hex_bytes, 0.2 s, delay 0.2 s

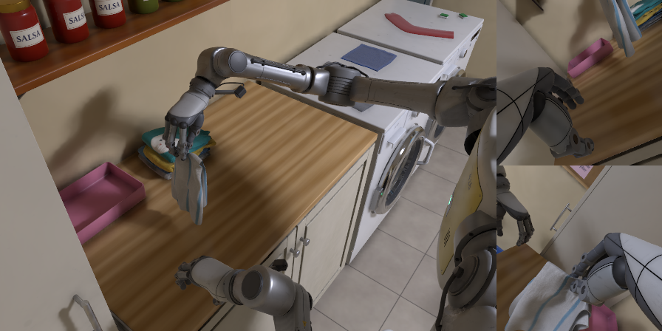R -164 664 794, -21 95 -25, -50 -32 -81, 0, tips 18 47 132, 27 60 136, 5 59 136, -11 52 132. L -100 826 516, -26 95 17, 79 31 -53, 59, tips 13 -13 134, 25 -89 135, 7 -89 135, -12 -89 131. Base. Camera 915, 0 67 75, 100 0 0

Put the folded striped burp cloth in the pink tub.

7577B17DB7A37DB84DFFF8008008008008008008008008008008008008008008008008008006D2800800800800800800800800800800800800800800800
